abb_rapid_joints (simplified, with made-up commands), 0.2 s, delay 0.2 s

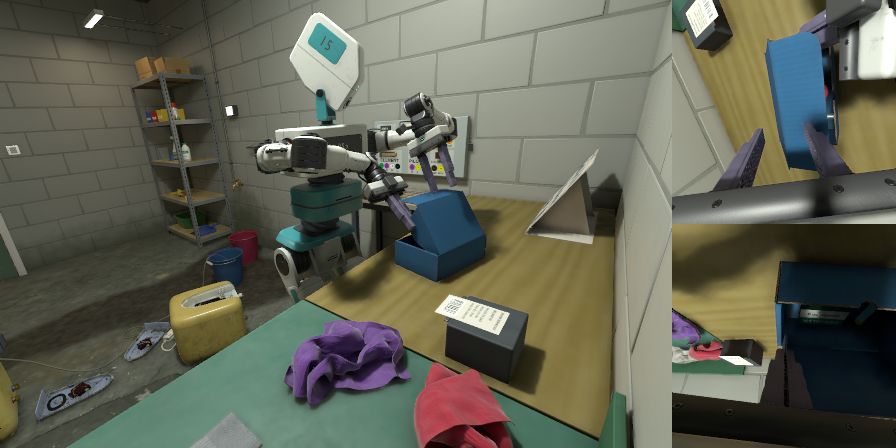R joints 96 15 -103 124 -137 103 121, 477 -48 140, 78 -11 -62, 18 98 5, 2. L joints 98 30 -74 109 78 -98 -20, 494 83 232, 42 -5 -91, -90 11 -42, 60. Torso joints 333. Base. Camera 959 -747 437, -72 61 -32, 66 75 -6
T_ROB_R: MoveAbsJ [95.9,14.9,-102.5,124.4,-137.0,102.6,120.7], v10, fine, tool0;
T_ROB_R: g_MoveTo 2.0;
T_ROB_L: MoveAbsJ [97.6,29.6,-74.5,108.7,78.5,-98.3,-20.2], v10, fine, tool0;
T_ROB_L: g_MoveTo 59.7;
Set_torso [333.0];
Set_base [0.0,0.0,0.0];

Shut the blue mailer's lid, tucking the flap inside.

T_ROB_R: MoveAbsJ [95.9,15.1,-102.4,124.3,-136.8,102.4,120.6], v10, fine, tool0;
T_ROB_R: g_MoveTo 18.0;
T_ROB_L: MoveAbsJ [97.6,29.6,-74.5,108.8,78.3,-98.2,-20.2], v10, fine, tool0;
T_ROB_L: g_MoveTo 59.6;
Set_base [0.2,0.0,0.0];
